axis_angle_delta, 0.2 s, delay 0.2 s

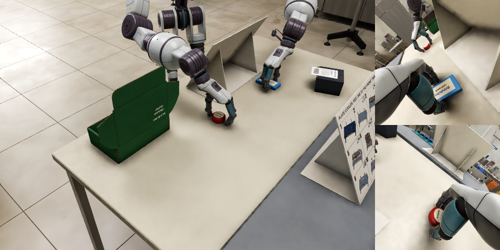R 807 -113 821, 0 0 -100, 79 61 0, 66, tips 21 17 153, 30 102 155, 6 104 154. L 640 222 823, 6 2 -100, -48 88 -1, 64, tips 22 -18 153, 30 -100 154, 6 -104 154. Base. Camera 1748 -553 1618, -74 24 -63, 31 95 0

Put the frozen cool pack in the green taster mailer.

right position: 0.0 0.0 0.1; gripper: 3.6; thumb: 0.1 2.5 -0.3; index: 0.0 -2.0 -0.2; middle: 0.0 -1.5 -0.1
left position: 0.1 0.0 0.1; rotation: -0.56 -0.79 -0.25 0.2; gripper: 5.5; thumb: 0.0 -0.7 -0.1; index: 0.0 0.6 0.0; middle: 0.0 0.5 0.0
base: 0.0 0.0 0.0
